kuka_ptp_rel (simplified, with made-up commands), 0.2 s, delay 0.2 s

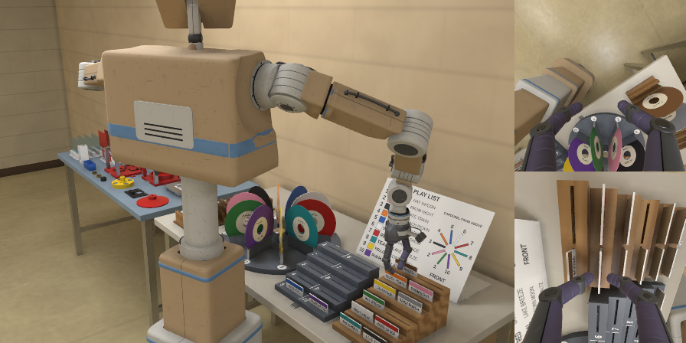R joints 53 59 -96 80 -47 -13 -53, 314 -460 147, 4 -2 -100, -94 34 -5, 19, tips 0 -18 146, 0 18 147. L joints 65 73 -79 117 -83 -9 -12, 267 416 310, -5 -3 -100, 82 58 -6, 52, tips 0 34 146, 0 -34 146. Torso joints 737. Base. Camera -1020 -877 880, 79 53 -31, 55 -83 -1

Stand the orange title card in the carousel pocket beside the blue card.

R: PTP_REL {A1 -1.51, A2 -2.10, A3 -0.41, A4 -3.71, A5 2.06, A6 0.90, A7 -1.30}
R: GRIP(10.0)
R: SET_thumb({thumb_x 0.0, thumb_y 4.1, thumb_z 0.0})
R: SET_index({index_x 0.0, index_y -5.1, index_z 0.0})
L: GRIP(52.4)
